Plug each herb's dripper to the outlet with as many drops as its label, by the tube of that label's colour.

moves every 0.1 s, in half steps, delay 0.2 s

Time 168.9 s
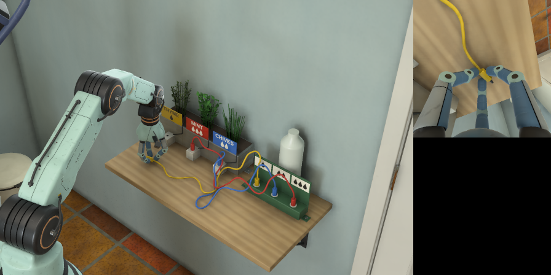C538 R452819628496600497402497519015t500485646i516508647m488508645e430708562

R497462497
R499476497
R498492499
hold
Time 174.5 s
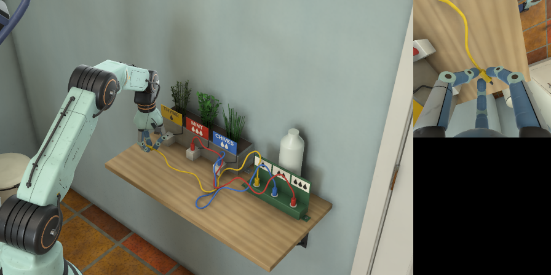C538 R453807630503600494400503507015t500485645i515509647m487506645e427703560

R504486521490466461500
R502488520493468456500t500505498i490494495m505498498
R502490520495470455500t500506498i489493495m506498497
R502492520498470454500t500507497i488493494m507497496
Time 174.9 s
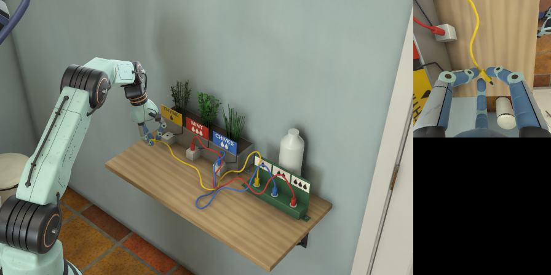C538 R455804634528596491406525479014t500485645i515509647m487506645e421705563

R503496519500470454500
R503498519503468453500i489492494m507498497
R504498521506468455500m507500498
R505500519510470456500
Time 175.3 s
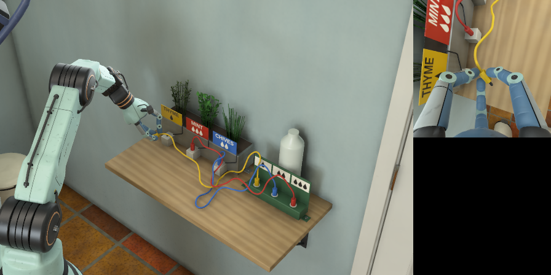C538 R457802639559581500426554459013t500486645i513510647m488504644e412704566

R505504519511470455500
R507506520513470453500
R506506522517474455500
R508508523518480453500
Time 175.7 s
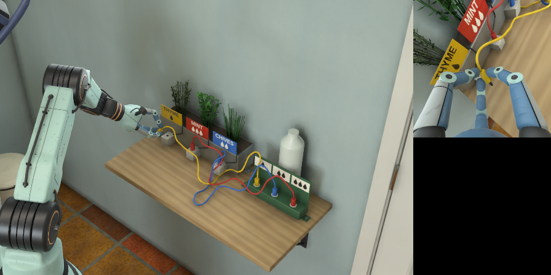C538 R459802643580556520459576450013t500486645i513510647m488504644e407706567

R510510524520488454500
R508510521520494458500i490490493m507501497
R509512519518498462500
R513514521513500471500
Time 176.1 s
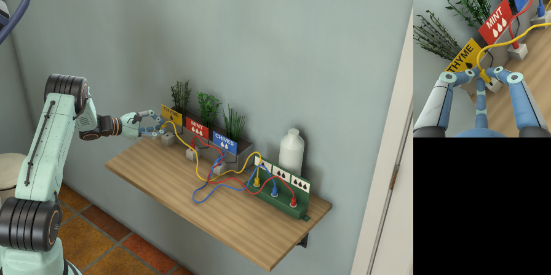C538 R461803649590524536493590457013t500486645i513510647m488504644e406716572

R516516520509500480500
R512508512505500489500
R505504504
hold
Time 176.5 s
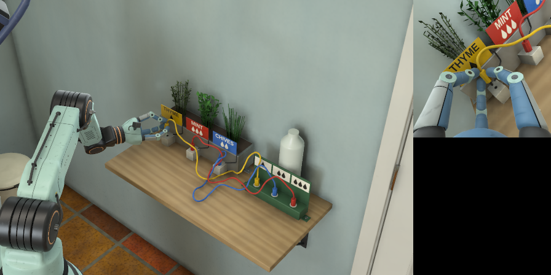C538 R464805653593503537511593465013t500486645i514509646m488505644e406734577

hold
hold
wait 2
R498506499501500498500i490490494m507502498
R498512499500500496500
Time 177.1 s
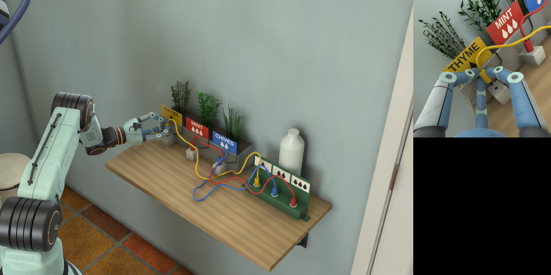C538 R464805653593503537511593465013t500486645i514509646m488505644e406734577

R498514499499500493500
R498512499i488493494m507498497
R502512501499498497500t500503499i491495496m503499499
R505510504
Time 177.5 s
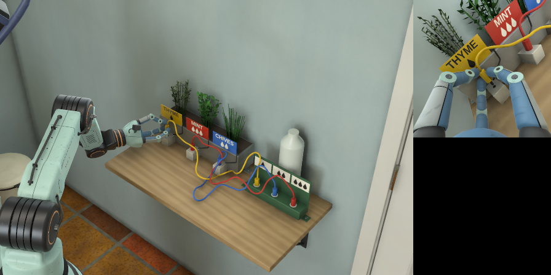C538 R464807653593500537514593465013t500486645i514509647m488505644e406737577

R504508506
R503506503
R502508501
R498508499
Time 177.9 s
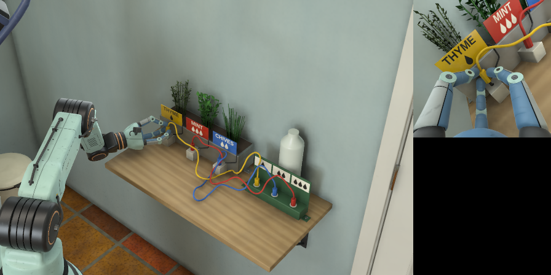C538 R464809654592499538515592465013t500485646i514509647m487504644e406740578

R496510498
R494512498t500506497i489495495m505500498
Rt500508496i488495494m506500498
R498508499t500510496
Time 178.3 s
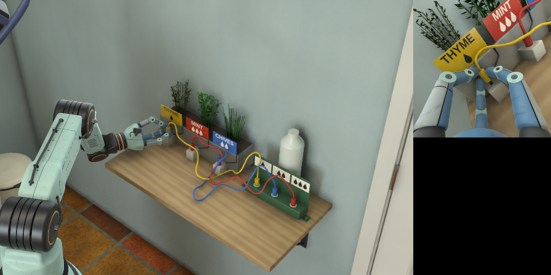C538 R464810653592499538516592465014t500484646i514508647m488503644e406741578

hold
Rm504500498
Rt500514493i482494491m509498496
Rt500526484i468485477m523489483
